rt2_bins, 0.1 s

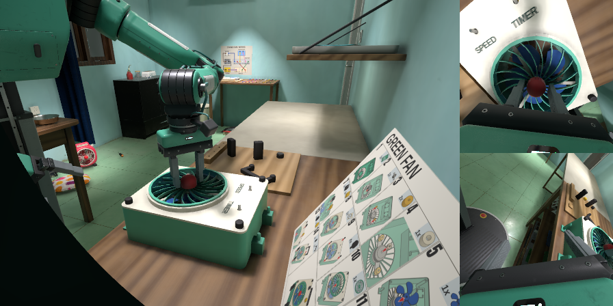R 268 -3 863, -13 81 -57, 60 52 61, 110. L 508 176 877, 0 0 -100, -41 -91 0, 47. Base. Camera 894 -204 1153, -53 76 -37, 82 57 -1

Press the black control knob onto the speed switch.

0 128 128 128 128 128 128 0 128 131 137 128 128 128 147 128 128 128
